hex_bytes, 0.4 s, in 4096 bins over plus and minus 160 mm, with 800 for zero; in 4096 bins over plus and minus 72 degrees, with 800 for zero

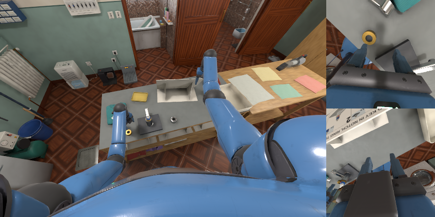R 290 600 649, 0 100 0, 99 0 -15, 49. L -271 794 383, 0 100 0, 51 0 86, 68. Base. Camera 899, 0 83 56, 100 0 0

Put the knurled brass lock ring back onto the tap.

8008008008008008007BD8286319A08088066FA462800800800
